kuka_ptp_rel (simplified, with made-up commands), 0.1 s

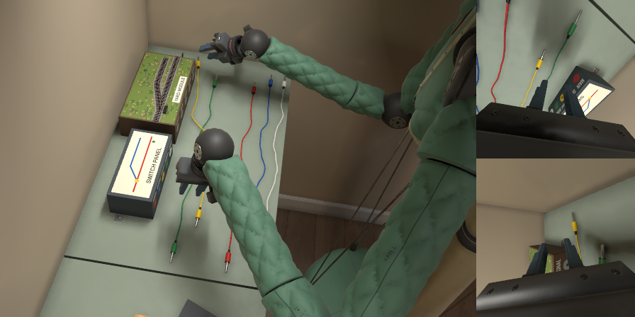R joints 9 1 -13 101 -16 -57 86, 835 -136 102, 82 -7 -56, -54 -39 -74, 33. L joints 0 53 -17 124 -139 86 -21, 585 393 129, 28 0 -96, 81 53 23, 32. Torso joints 945. Camera 211 1047 1174, 23 -60 -77, -89 -46 8

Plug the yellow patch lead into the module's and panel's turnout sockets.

R: PTP_REL {A1 2.79, A2 -0.71, A3 0.31, A4 -3.22, A5 0.12, A6 -6.80, A7 -2.31}
L: PTP_REL {A1 3.18, A2 -1.43, A3 -4.48, A4 -1.53, A5 -2.09, A6 5.33, A7 -1.86}
SET_torso({t1 1.2})
